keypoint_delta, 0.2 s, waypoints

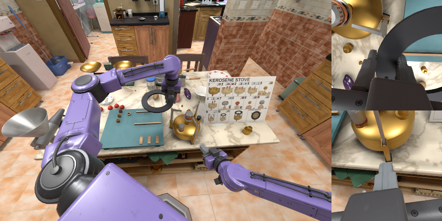R 192 599 262, -27 57 77, 95 0 33, 0. L 28 473 487, 0 100 -1, -100 0 10, 34. Base. Head 31 49. Camera 702, 0 75 66, 100 0 0

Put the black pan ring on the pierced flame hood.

R500500499 L574494475509500499487501501 B500500500 E499500
